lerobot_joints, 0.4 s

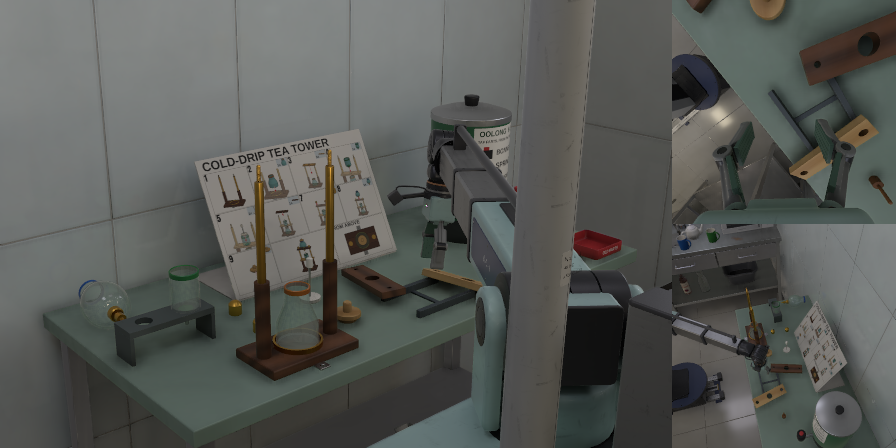R joints 37 89 173 173 7 -96 86, 685 -450 109, -3 17 -98, 84 -54 -12, 76. Torso joints 684. Base. Camera -512 799 791, 72 -60 -33, -64 -77 0
{"j1.pos": 37.3, "j2.pos": 89.3, "j3.pos": 173.3, "j4.pos": 173.3, "j5.pos": 6.9, "j6.pos": -96.5, "j7.pos": 86.1, "grip.pos": 79, "t1.pos": 684.0, "forward.pos": 0.0, "left.pos": 0.0, "turn_left.pos": 0.0}

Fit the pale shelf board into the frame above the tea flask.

{"j1.pos": 42.2, "j2.pos": 88.0, "j3.pos": 222.6, "j4.pos": 222.6, "j5.pos": 8.2, "j6.pos": -97.7, "j7.pos": 114.6, "grip.pos": 79, "t1.pos": 684.0, "forward.pos": 0.0, "left.pos": 0.0, "turn_left.pos": 0.0}
